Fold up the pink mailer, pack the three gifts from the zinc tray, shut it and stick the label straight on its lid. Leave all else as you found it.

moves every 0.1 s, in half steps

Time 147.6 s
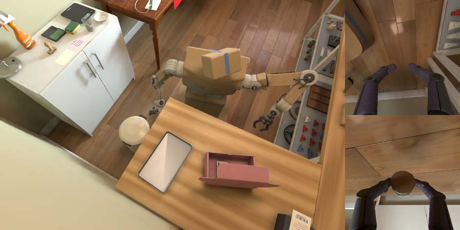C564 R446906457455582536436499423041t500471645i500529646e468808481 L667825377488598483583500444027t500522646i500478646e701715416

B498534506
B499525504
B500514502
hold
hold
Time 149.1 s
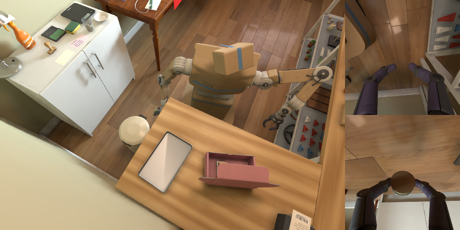C564 R457897452454582535437498422041t500471645i500529646e480801478 L679815376488598482583500445027t500522646i500478646e714708417

R502452499e506462504 L501450502e504464505
R500446500e504460509 L499446503e503460507
R498452501e504462505 L499452503e504466505
R498456501e505462502 L501456502e505470502
R500458500e506462500 L500456500e507470502
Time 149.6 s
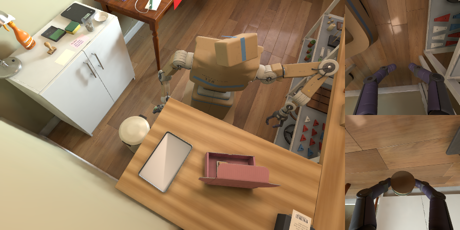C564 R457884452454582535437498422041t500471645i500529646e482790480 L679803376488598482583500445027t500522646i500478646e715698419

R500458500e506462498 L500456500e507472502
R500458500e504462500 L501458502e507472502
R500456500e504460500 L498456501e505470502
R501458502e506462500 L499458503e505472502
R500458500e504460500 L501456502e505470502
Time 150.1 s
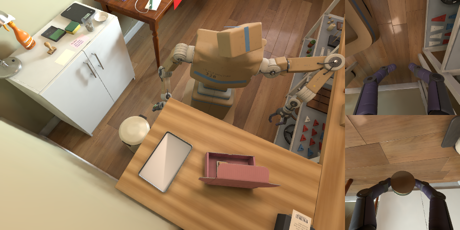C564 R457873452454582535437498422041t500471645i500529646e483779480 L679792376488598482583500445027t500522646i500478646e716689420

R500460500e504462499 L501458502e505472502
R500456500e504460500 L501454502e505468502
R501458502e504462500 L499456503e505470502
R499458503e504462500 L500456500e504472500
R501460502e504462500 L500458500e504474500
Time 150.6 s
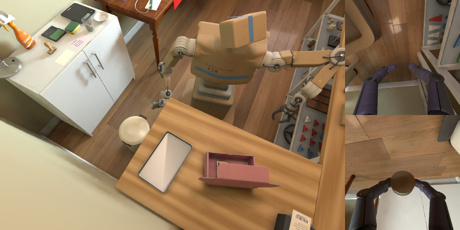C564 R457862452454582535437498422041t500471645i500529646e484768481 L679780376488598482583500445027t500522646i500478646e717680421

R500460500e504462499 L501460502e504472500
R500460500e504462499 L499458503e504472500
R501460502e504462500 L499458503e504472500
R501458502e504462500 L501458502e504472500
R500460500e506462498 L501460502e504472500
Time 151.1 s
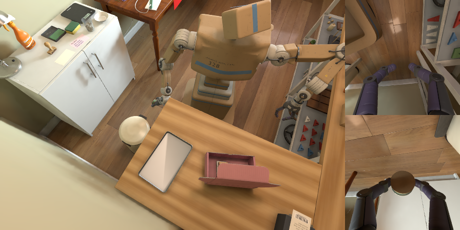C564 R457851452454582535437498422041t500471645i500529646e485758481 L679770376488598482583500445027t500522646i500478646e718672422

R500456500e504460500 L499456503e503470501
R499456503e504460500 L499454503e503470501
R499456503e503460501 L501454502e503468501
R501458502e504460499 L501456502e502470499
R501456502e504460499 L499456503e502470499
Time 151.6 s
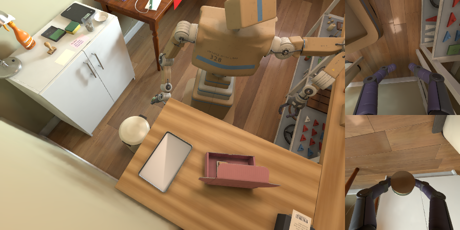C564 R457840452454582535437498422041t500471645i500529646e486747481 L679758376488598482583500445027t500522646i500478646e719663422

R501460502e505460496 L499458503e504472499
R498456501e504458499 L500454500e502468499
R498454501e502458499 L501454502e502468499
R501458502e504460499 L499458503e502470499
R501456502e504460499 L499454503e502468499
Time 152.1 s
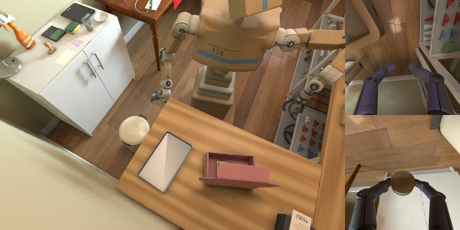C564 R457828452454582535437498422041t500471645i500529646e487735481 L679747376488598482583500445027t500522646i500478646e720654423

R501454502e504460499 L501454502e502468499
R501456502e504458499 L501454502e502468499
R501458502502500499500e503460497 L499456503e501468497
R499460503e503460497 L499458503e501468497
R499458503e504460499 L501458502502500499500e501468497
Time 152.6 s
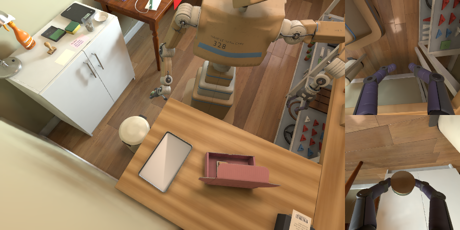C564 R457818452455582536437499422041t500471645i500529646e488724481 L679736376488598482583500445027t500522646i500478646e720644423

R501456502e504460500 L501456502e501468497
R501460502e504460499 L499458503e502470499
R499466503e506462493 L499462503e502472499
R498472501e509464490 L499470503e501474497
R500478500e506474493 L499478503e501482497
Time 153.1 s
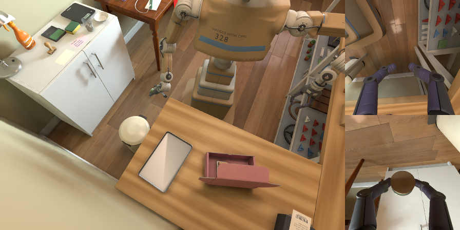C564 R457808453455582536437499422041t500471645i500529646e489714480 L679726376489598483583500445027t500522646i500478646e721636423

R501484502e504484499 L499484503
Re503494501 L499490503
hold
R498496501
hold
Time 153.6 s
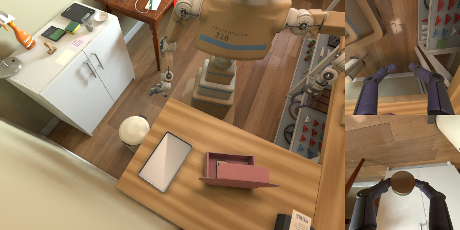C564 R457807453455582536437499422041t500471645i500529646e490712480 L679725376489598483583500445027t500522646i500478646e721634423

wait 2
R497498499
R490496491499498498500
R479492478497494497500
R465488464496490495500e478492487
R458484450495486493500e471488479
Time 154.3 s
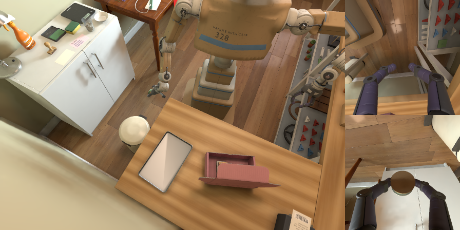C564 R453805448455583532441499420041t500471645i500529646e487711478 L679725376489598483583500445027t500522646i500478646e721634423

R450480442495484491500e467484474
R448474434493482488500e461480470
R449466427493480486500e457476465
R455462425493478486500e455470459
R459456426492478484500e450462453
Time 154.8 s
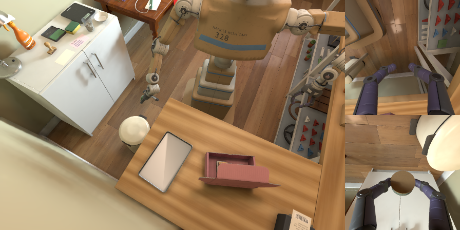C564 R441799431458589521454499411041t500471645i500529646e477705469 L679725376489598483583500445027t500522646i500478646e721634423

R467448429490476480500e445452450
R477438434491474476500e441440450
R490426450491474469500e433426459
R505414485490478463500e426416490
R518412530492484462500e426416530
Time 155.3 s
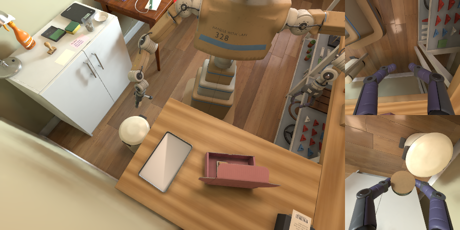C564 R435781413478598503477498403041t500471645i500529646e459688460 L678725376489598483583500445027t500522646i500478646e721634423

R522422564496492465500e436424558
R521434578498498471500e450430572
R519442578498502477500e461434568
R515448575497502482500t500516495i500477494e469430565
R511458564498504484500e478434551
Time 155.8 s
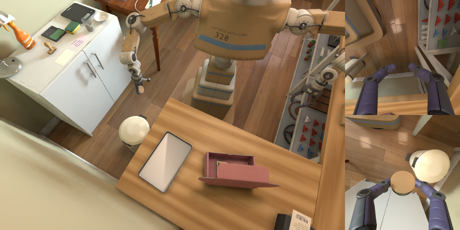C564 R440764432501600499479499402041t500471645i500529646e446668479 L678725376489598483583500445027t500522646i500478646e721634423

R511466551500504487500e485438540
R508474540499502492500
R507480529500502494500
R503484520498502494500
hold
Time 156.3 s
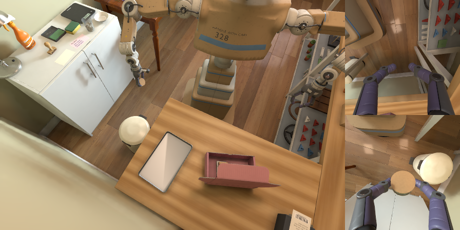C564 R442757441508600498477500403041t500472645i500530646e443655486 L678725376489598483583500445027t500522646i500478646e721634423

hold
hold
hold
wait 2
R505496502
hold
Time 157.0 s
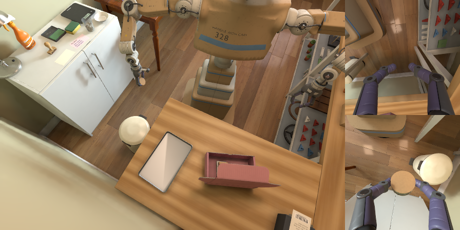C564 R443757442509600498477500403041t500472645i500530646e443654486 L678725376489598483583500445027t500522646i500478646e721634423

hold
hold
R515474488498502494500
R531446474498504488500
R539430468496506484500
R545424466496506482500
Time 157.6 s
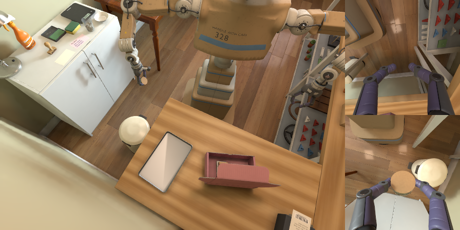C564 R448748437515599495474500403041t500472645i500530646e443651486 L678725376489598483583500445027t500522646i500478646e721634423

R546422463494506483500
R545420462494506483500
R547422461495506481500
R547424461495506481500
R550428462496506482500
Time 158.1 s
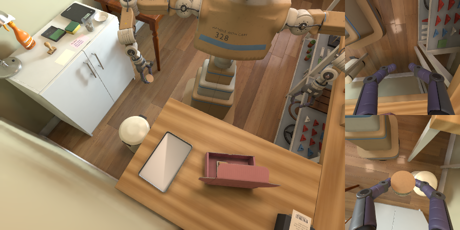C564 R461727426530595489468499405041t500472645i500530647e442647485 L678725376489598483583500445027t500522646i500478646e721634423

R553430459496504482500e498512477
R560438454494504483500
R563446451494502485500e500522461
R569454451497502486500e500518449
R572464447496500489500e502514442
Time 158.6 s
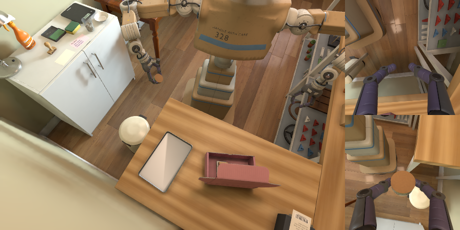C564 R476712414542589484465500406041t500472645i500530647e442651476 L679725376489598483583500445027t500522646i500478646e721634423

R576472446496500491500e505514438
R580478444497500493500e508508435
R580486444497498493500e510500430
R580490444497498493500e514494429
R580492444498498494500e519494426
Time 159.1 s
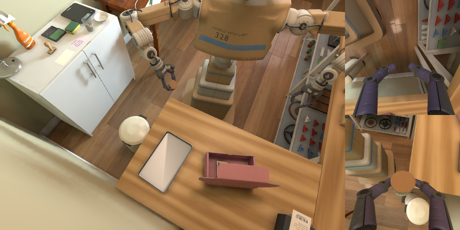C564 R500707397549585483466501406041t500472645i500530647e445652457 L679725376489598483583500445027t500522646i500478646e721634423

R578492445496498495500e523488425
R578492445496498495500e528494427
R578492447498498494500e536502425
R578494447498498494500
R578492445496498495500
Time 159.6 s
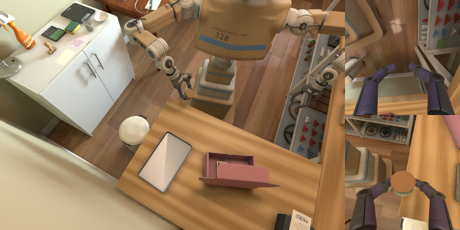C564 R522705382553583483468501405041t500472645i500530647e453651437 L679725376489598483583500445027t500522646i500478646e721634423

R578492445496498495500
R580492446496498495500
R578492447498498494500
R576492446498500494500
R573492449496500495500
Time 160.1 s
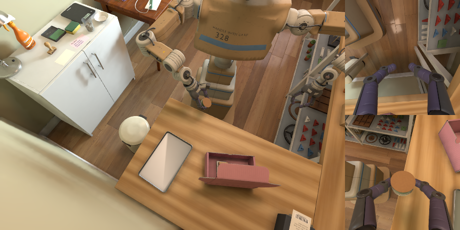C564 R542704368557581483470501404041t500472645i500530647e470652419 L679725376489598483583500445027t500522646i500478646e721634423

R563492457496498495500
R538494475
hold
hold
R497498503
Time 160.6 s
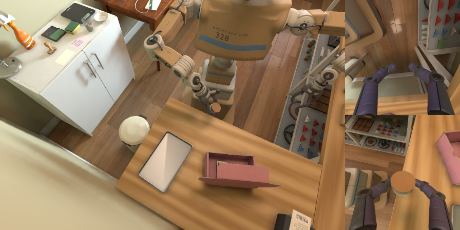C564 R553703360559579483471500404041t500472645i500530647e478652414 L679725376489598483583500445027t500522646i500478646e721634423

hold
L498498501
L491500499500502504500
L482502496499504509500
L469504492500504513500e502532493
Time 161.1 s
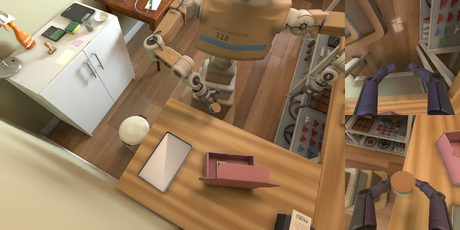C564 R553703360559579482471500404041t500472645i500530647e478652414 L677726375485597483583503444027t500522646i500478646e721635423

L457504488500506517500e500546489
L446504482499512520500
L434502478500516522500
L422498474498518524500
L412492471497524525500e482544458
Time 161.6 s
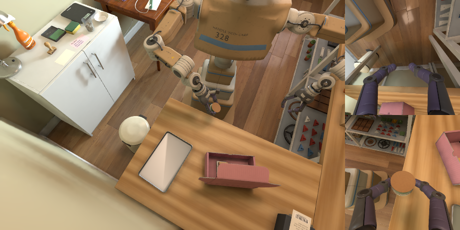C564 R553703360559579482471500404041t500472645i500530647e478652414 L660727369465593486573518435027t500522646i500478646e719647418

L404484466495530526500e473536446
L400474463491534522500e466528438
L401468464490536519500e460518434
L401460464489538515500e454500430
L408454466485540512500e450488429
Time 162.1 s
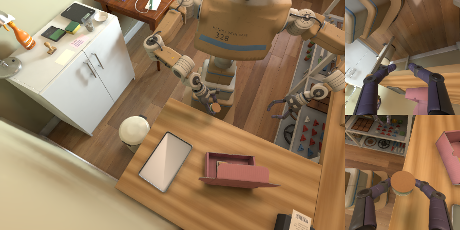C564 R553703360559579482471500404041t500472645i500530647e477652414 L633721360445583495544524414027t500522646i500478646e710653401

L416448465484542508500e444476431
L430446468482540503500e444460438
L439442469480538499500e444444442
L452442469479534495500e448438451
L465444470479528491500e450440463
